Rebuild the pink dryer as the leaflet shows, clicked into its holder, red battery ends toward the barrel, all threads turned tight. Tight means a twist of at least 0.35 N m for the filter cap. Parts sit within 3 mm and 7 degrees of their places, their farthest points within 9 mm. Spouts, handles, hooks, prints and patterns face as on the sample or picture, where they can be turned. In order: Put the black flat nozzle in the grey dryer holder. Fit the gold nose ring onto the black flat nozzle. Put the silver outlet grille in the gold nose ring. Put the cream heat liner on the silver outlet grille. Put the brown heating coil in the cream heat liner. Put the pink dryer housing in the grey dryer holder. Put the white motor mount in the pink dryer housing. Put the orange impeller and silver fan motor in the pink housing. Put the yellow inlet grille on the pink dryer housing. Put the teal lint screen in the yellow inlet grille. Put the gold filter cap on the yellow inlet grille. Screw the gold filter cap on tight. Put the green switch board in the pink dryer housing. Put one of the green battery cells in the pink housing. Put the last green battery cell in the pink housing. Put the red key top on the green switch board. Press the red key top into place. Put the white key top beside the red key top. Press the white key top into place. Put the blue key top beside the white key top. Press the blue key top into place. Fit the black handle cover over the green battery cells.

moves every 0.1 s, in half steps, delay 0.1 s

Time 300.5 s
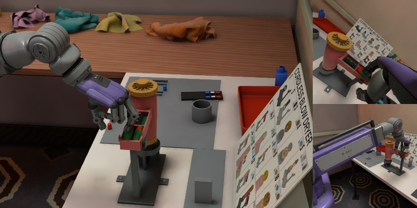C529 R471647495505600500598495483044t515520622i524581623m506576622r492532578l482532570e419606505

R494548502i500490500m500499501
R505502497501500502500t500498500i500491500m500501502
R506502498
Ri500492500m500502501
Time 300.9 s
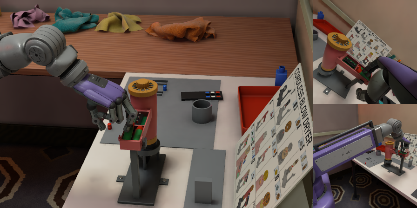C529 R471646495508600500598492482043t515519622i524577623m506577623r492532578l482532570e417607505

Ri500495500
Rm500500499
R497504499
R497502499i500496499
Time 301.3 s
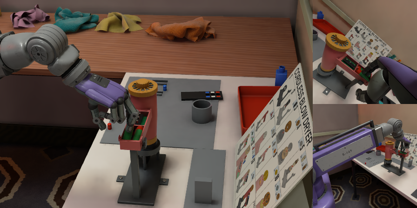C529 R472646495506600500598494482044t515518622i524577623m506578623r492532578l482532570e418606505

R499502498
R500500500
R500502500499500503500
R498506501500498507500i500497500
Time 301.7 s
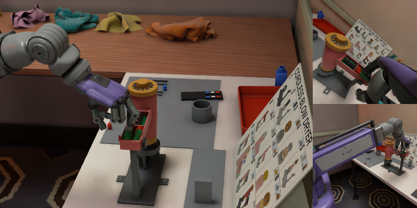C529 R472646495506600500598495482044t515518622i524576623m506578623r492532578l482532570e419606505

R498508501499498510500
R498504501499498510500i500497500
R499498503i500497500
R499490503499500506500
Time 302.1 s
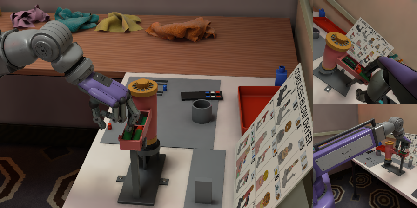C529 R472646495501600500599499483045t515518622i523577623m506578623r492532578l482532570e421605505

R497488502
Ri501498500
Ri500502500
R499498498i500503500
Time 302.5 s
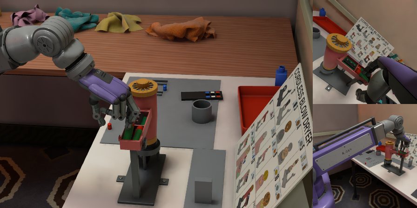C529 R472645495499600499599500483043t515518622i524574623m506578623r492532578l482532570e421603505

hold
R499500498t500502500i500499500m500498500
R499506498502498499500t501504500
R497510499t501514498i499493500m500494499r500499497l501500498
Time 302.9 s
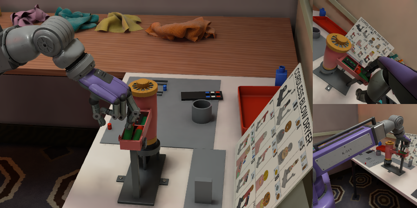C529 R472645495499600499599501483042t515519622i524576623m506576623r492532578l482532570e422603505

R497516499t500501500i500500501m500499500r499500500l500500501
R497522499t501509498i500494500m500495499r500499498l501500499
R494530499t500494501i501498500m500502501r500500501l500500502
R491536501
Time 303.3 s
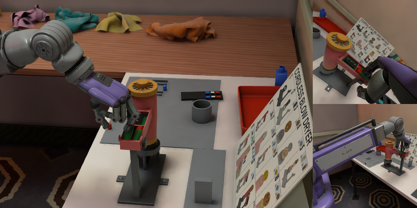C529 R472646495501600500599499484034t515526621i523578623m506573622r491531577l482532569e421604504

R489542502i500495499
R491548504i500492499
Ri500490499
R497544502i500486500m500503501
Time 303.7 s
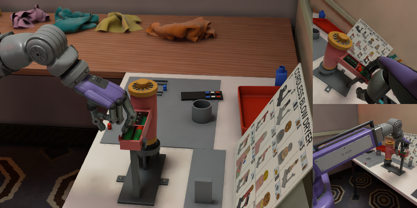C529 R470647495505600500598495483043t515521622i523585622m506573622r492531578l482532571e418607505

R504502499501500502500t500498500i501484500m500505501
Ri500483500m500506501
R503500501499500503500t500499500i500487500
Ri500496500m500501500
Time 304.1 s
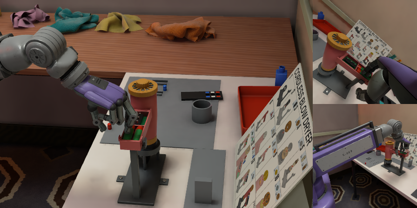C529 R471648495507600500598493483041t515519622i524572622m506578623r492531578l482532571e417607505

Ri500498500m500498499
R500502500499498506500i500499500m500498500
R500504500501498509500i499500500
R500502500500498512500i499501500
